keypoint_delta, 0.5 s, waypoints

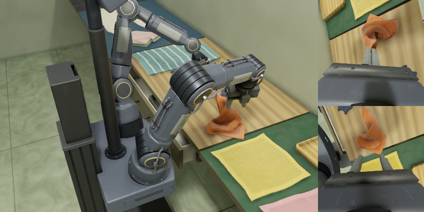R 273 708 975, -5 93 37, 99 0 14, 50. L 224 760 1157, 45 81 -37, -89 45 -9, 2. Base. Camera 1032, -2 59 81, 100 4 0

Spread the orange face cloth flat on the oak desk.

R500500500 L539450571484493473476505482 B500500500
